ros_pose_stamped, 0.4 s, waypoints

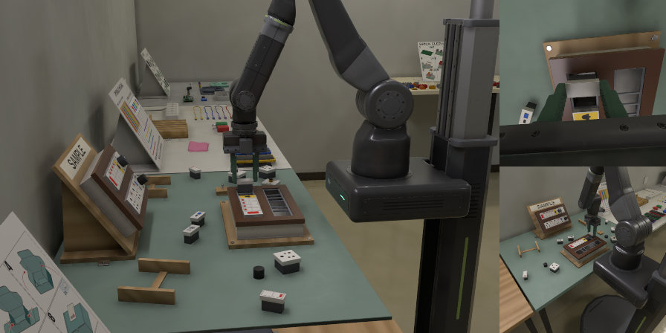R 399 -88 97, 0 0 -100, -100 1 0, 44. Base. Camera 552 1292 544, -11 -95 -29, -99 12 -1
pose: {position: {x: 0.3989, y: -0.0882, z: 0.0968}, orientation: {x: -0.705, y: 0.709, z: 0.002, w: 0.000}}
gripper: {position: 0.0439}
base: {forward: 0.0000, left: 0.0000, turn_left: 0.000}

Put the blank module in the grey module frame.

pose: {position: {x: 0.3994, y: -0.0884, z: 0.0878}, orientation: {x: -0.705, y: 0.709, z: 0.001, w: 0.001}}
gripper: {position: 0.0341}
base: {forward: -0.0002, left: 0.0000, turn_left: 0.000}
